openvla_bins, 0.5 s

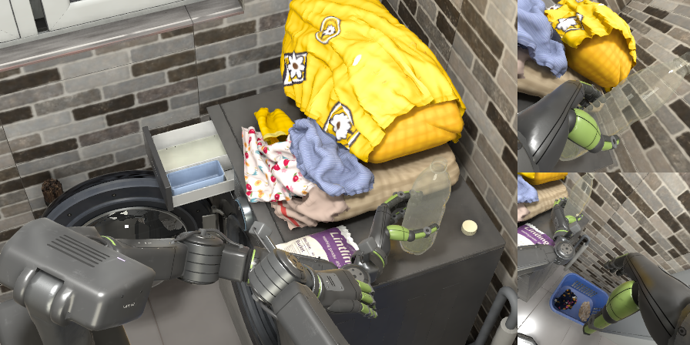R 115 228 1384, 0 63 78, 91 -32 26, 96, tips 15 -12 123, 21 106 124, 4 106 125, -13 107 122, -28 104 102. L 329 81 1680, 95 -22 21, 30 77 -56, 63, tips 16 -10 125, 21 -87 125, 4 -88 125, -13 -88 121, -27 -89 109. Camera 1483, 0 -63 -78

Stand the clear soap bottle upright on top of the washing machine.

128 128 128 128 128 128 255 128 128 128 128 128 128 128 128 128 128 128 128 128 128 128 128 131 132 128 128 128 126 128 128 128 128 128 128 128 128 128 128 128 128 128 128 128
